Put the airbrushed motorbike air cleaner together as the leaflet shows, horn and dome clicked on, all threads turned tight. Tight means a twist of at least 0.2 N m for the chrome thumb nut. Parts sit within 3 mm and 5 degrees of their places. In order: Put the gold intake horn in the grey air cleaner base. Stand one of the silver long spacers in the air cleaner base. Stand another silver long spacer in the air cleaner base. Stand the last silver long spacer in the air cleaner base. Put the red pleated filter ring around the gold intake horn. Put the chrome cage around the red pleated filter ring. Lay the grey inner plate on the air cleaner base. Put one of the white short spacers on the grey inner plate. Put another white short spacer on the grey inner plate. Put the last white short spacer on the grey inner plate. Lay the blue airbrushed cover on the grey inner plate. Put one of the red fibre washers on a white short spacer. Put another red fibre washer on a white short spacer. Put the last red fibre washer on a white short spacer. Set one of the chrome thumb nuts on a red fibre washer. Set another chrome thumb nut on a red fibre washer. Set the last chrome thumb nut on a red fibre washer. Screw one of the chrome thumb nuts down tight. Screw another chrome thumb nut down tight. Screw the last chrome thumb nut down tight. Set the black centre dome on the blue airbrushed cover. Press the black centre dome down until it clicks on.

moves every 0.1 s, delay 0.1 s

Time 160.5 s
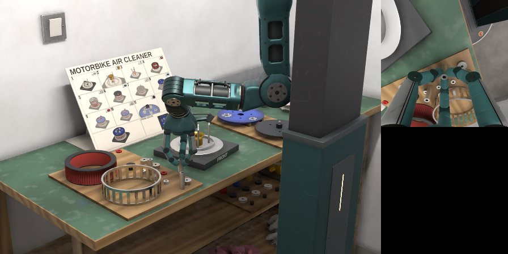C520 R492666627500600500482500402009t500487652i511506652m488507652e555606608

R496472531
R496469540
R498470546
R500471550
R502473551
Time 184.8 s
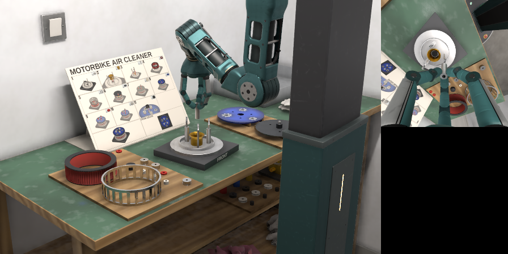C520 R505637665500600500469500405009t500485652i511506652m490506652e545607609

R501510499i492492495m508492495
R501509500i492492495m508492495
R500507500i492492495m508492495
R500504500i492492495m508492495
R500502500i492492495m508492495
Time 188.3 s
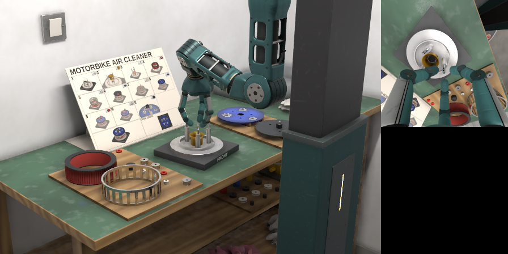C520 R505649665500600500469500405028t500477652i519511652m481511653e548607606

hold
hold
hold
Rt500496502i504502502m496502501
Rt500474505i523513504m477513504
Rt500444499i550529499m450529499
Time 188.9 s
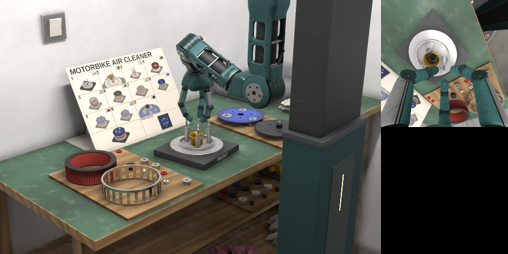C520 R505646665500600500469500405030t500476653i520512653m480512653e548607606

Rt500432488i564537487m436537487
Rt500444480i554531480m446531480
Rt500466482
hold
hold
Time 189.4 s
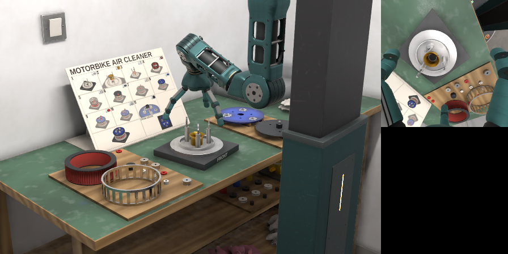C520 R505646665500600500469500405148t500403643i590552641m410552641e548607606

Rt500492494
R499500500t500513510i497498502m503498502
R494499499500498500500t500512510i492495506m508495506
R487498498500497500500t500508506i489494508m511494508
R476497497500494500500t500505503
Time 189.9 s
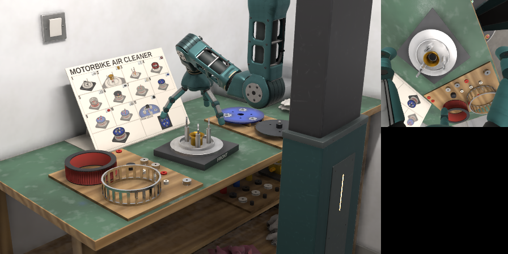C520 R504646665500600500470500405148t500401644i590552640m410552640e547607607

R465497494500491500500t500505502i497498501m503498501
R456497489500489500500t500501500i498499501m502499501
R453498484500488500500i498499502m503499502
R453501478500487500500t500501500i493496504m507496504
R454505474499486501500t500500501i500500501m500500501
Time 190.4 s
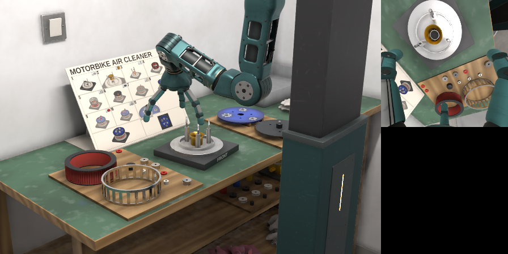C520 R486645661501600501485501401148t500405645i582547646m418548646e539606612

R455508473499486501500t500501501i498499501m502499501
R455510474500487501500i503502499m497502499
R453512476500487501500
R452513479499487500500i502501499
R451515480499486500500
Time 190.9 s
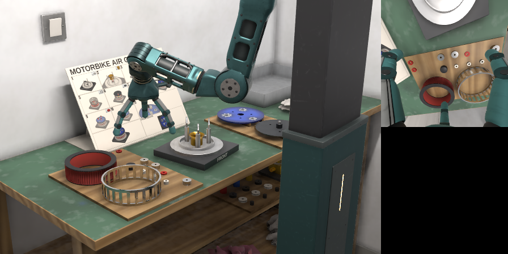C520 R463649647500600501509501400148t500406646i581547647m419547647e527605613

R452516480500486501500
R452517480500487501500
R453517481500487501500
R458516483500488501500
R465514485500490501500
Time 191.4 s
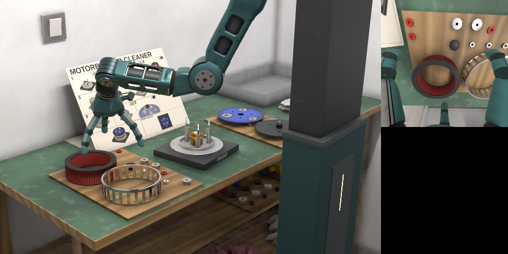C520 R438658637501600500533500405148t500406646i582547647m418547647e509598613

R475510490500493501500
R485507494500496501500
R493503498
hold
hold
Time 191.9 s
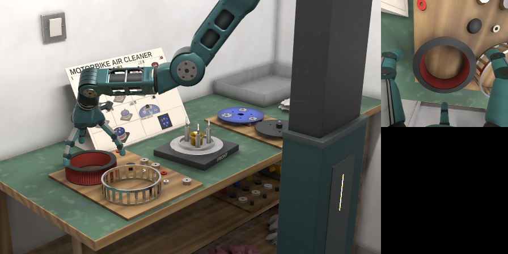C520 R426663632500600501543500410148t500406646i582547647m418547647e498592612

hold
R500501500500499500500
hold
R501500500
hold
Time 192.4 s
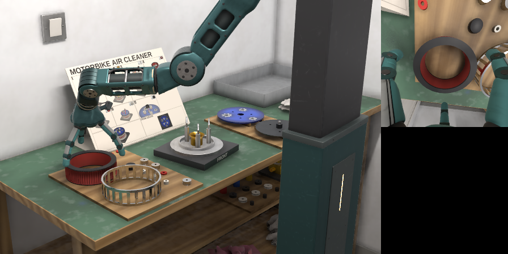C520 R426663632500600501544500410148t500406646i582547647m418547647e498593612

hold
hold
R500504500
R500509500
R501515500
R501517500499500500500
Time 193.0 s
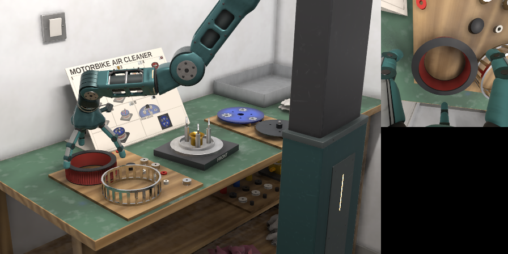C520 R426665632500600501544500410148t500406646i582547647m418547647e498592612

R500513500
R500508500
hold
hold
hold
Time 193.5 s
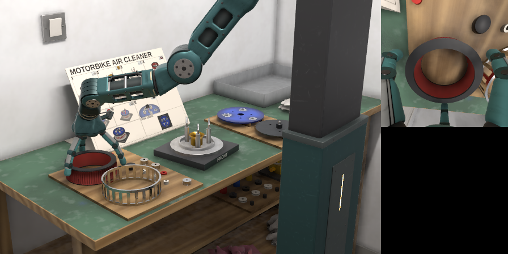C520 R426670632500600500544500410148t500406646i582547647m418547647e497591612

R500500500t500505504i494497504m506496504
hold
Rt500505503i494497504m506497504
Rt500504502i495497503m505497503
Ri495497502m505497502
Rt500502501i495497501m505497501
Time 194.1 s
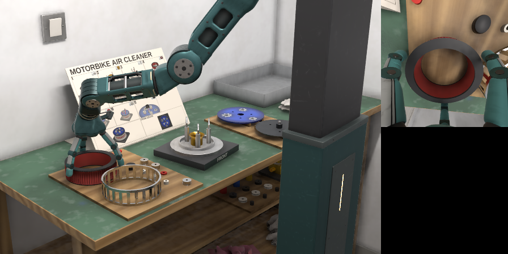C520 R426670632500600500544500410148t500412650i576544651m424544651e496591612

Rt500503502i496498501m502499501
Rt500504501i495497500m498501499
Rt500505501i500500501m498501500
Rt500503500i499499500m502499500
Rt500503502i494497503m507496503
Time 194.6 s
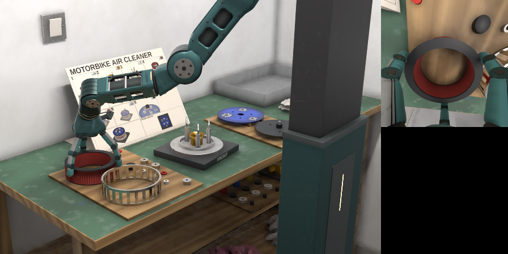C520 R426670632500600500544500410148t500416652i570541652m426543652e496591612

Rt500505502i487493503m512493504
Rt500509503i484491504m514492505
hold
R500499500i487492503
R500497500
R501490501
R504482502500501500500i487492504m513493504
R510474505
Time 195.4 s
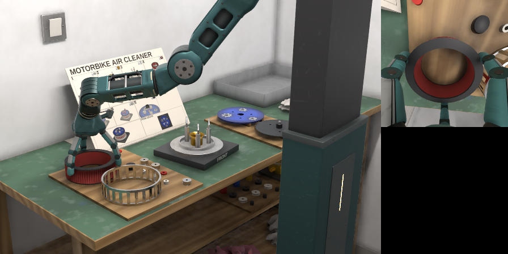C520 R426668632500600500544500410146t500418653i569540652m428541653e497592612

R517468509500502500500
R526467514500503500500
R533470519500503500500
R539474522500503500500
R541478523500504499500
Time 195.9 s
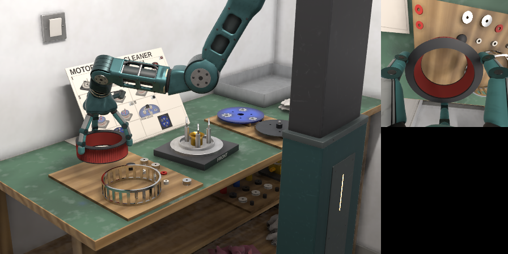C520 R437654638500600500540500408146t500418653i569540653m428541653e509599613

R543481524500504499500
R543483524500504500500
R544484524500504500500
R544485525500504499500
R544486525500503499500i487492504m513494504
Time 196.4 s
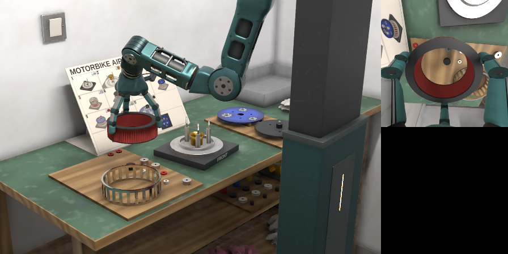C520 R459644650499600500534500406146t500418653i569540653m428541653e526604615

R545488525501503499500i487491504m513494504
R545490526501504500500t501508503i487491504m513494504
R544492527500504500500t501508503i487491504m513494504
R543496528500504499500t501508503i487491504m513494504
R542500528500504499500t501508502i487491503m513494504
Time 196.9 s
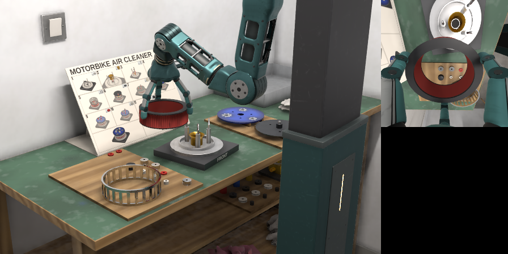C520 R482638663499600500528500404147t500418653i569540653m428541653e538606613

R540503525500503499500t501509502i487491503m513494504
R538503520501503500500t501509502i487491503m513494504
R531503513t501508503i487491504m513494504
R522503507501502500500t501508503i487491504m514494504
R512501503t501508503i487491504m513494504
